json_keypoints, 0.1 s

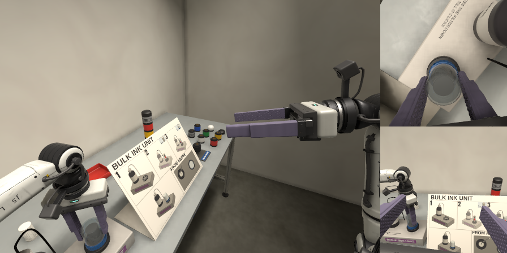R 348 -362 429, 82 52 -23, 49 -85 -18, 128. L 544 -24 114, 0 0 -100, 36 93 0, 51. Base. Camera 142 -57 594, 70 -56 -44, -63 -78 0
{"right": {"points": [249.3, -424.4, 457.1, 311.6, -298.9, 442.2, 384.1, -425.2, 416.0]}, "left": {"points": [544.4, -23.7, 233.6, 557.1, 9.6, 113.6, 531.5, -56.8, 113.6]}, "base": [0.0, 0.0, 0.000]}

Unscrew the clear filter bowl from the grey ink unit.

{"right": {"points": [249.0, -424.4, 457.2, 311.4, -298.8, 442.3, 383.9, -425.2, 416.1]}, "left": {"points": [544.4, -23.5, 234.6, 542.1, 7.2, 114.6, 546.5, -54.1, 114.6]}, "base": [-0.2, 0.0, 0.000]}
